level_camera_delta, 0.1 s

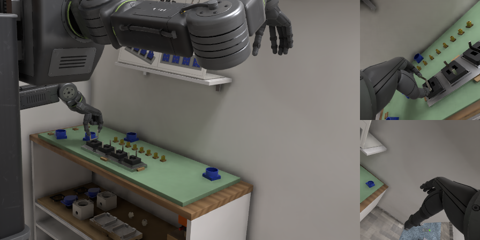R 214 95 1028, 0 100 0, 68 0 73, 81, tips 13 -10 103, 18 89 104, 3 90 105, -11 90 102, -24 88 86. L -287 463 1485, 6 100 7, -67 9 -73, 19, tips 12 -17 104, 12 -60 105, 6 -37 57, -8 -35 50, -18 -34 46. Base. Camera 550, 2 26 97, 100 -6 0

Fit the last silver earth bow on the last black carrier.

R500500500 L500507500499499500485t500495499i501505499m500500500r500500500l500500500 B500500500
